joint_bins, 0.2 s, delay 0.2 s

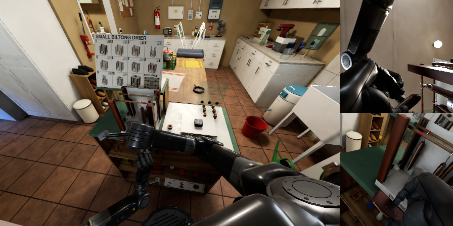R joints 46 11 -59 118 9 -99 77, 432 45 129, 16 28 -95, 98 -11 14, 14, tips 14 26 125, 15 65 125, 6 45 62, -10 43 56, -22 42 51. L joints 23 18 -84 76 -126 -87 88, 388 4 72, 91 10 40, 28 56 -78, 17, tips 15 -25 125, 15 -69 126, 6 -44 75, -10 -40 65, -21 -39 60. Torso joints 378. Base. Head -20 42. Camera 70 -28 577, 70 -25 -67, -34 -94 0

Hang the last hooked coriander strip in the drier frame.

128 128 128 128 128 128 128 0 128 128 128 128 128 128 128 128 128 128 128 128 128 128 128 128 128 128 128 128 128 128 45 128 128 128 128 128 128 128 128 128 128 128 128 128 128 128 128 128 128 128 128 128
